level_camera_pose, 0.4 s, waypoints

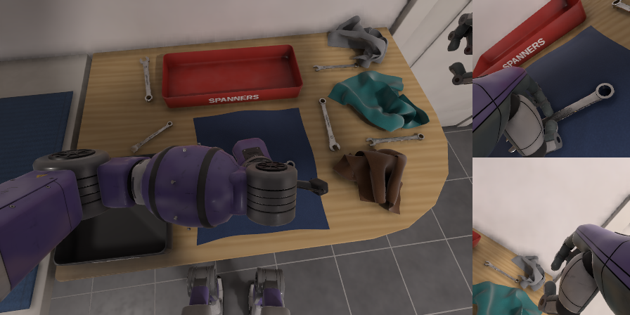R 363 290 311, -4 91 42, -9 -42 90, 9, tips 17 30 106, 18 64 108, 6 43 75, -10 40 66. L 40 494 188, 0 100 0, 19 0 -98, 2, tips 18 -34 106, 19 -57 109, 6 -45 62, -10 -43 56. Base. Head 0 66. Camera 493, 0 91 41, 100 0 0
R591573328496591542491458590009t500500500i500500500m500500500r500500500 L510623297500600500519500402002t500500500i500500500m500500500r500500500 B500500500 E500500

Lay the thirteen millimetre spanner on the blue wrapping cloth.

Rr500500501 L510623297500600500519500402003t500501500i500499500 E500499
